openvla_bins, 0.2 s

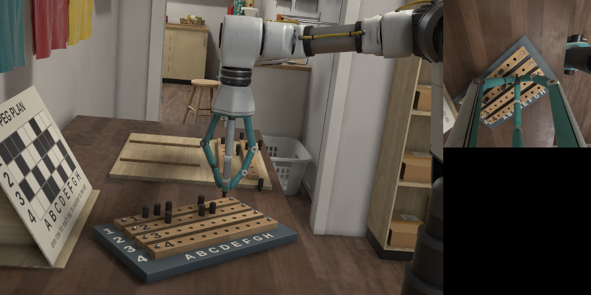R 8 73 1082, -9 96 27, 84 22 -49, 9, tips 0 -10 199, 10 6 199, -9 6 199. Base. Camera 453, 9 -96 -27

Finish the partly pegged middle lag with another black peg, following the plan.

128 133 129 128 128 128 0 128 128 128 128 128 128 128 128 128 128 128 128
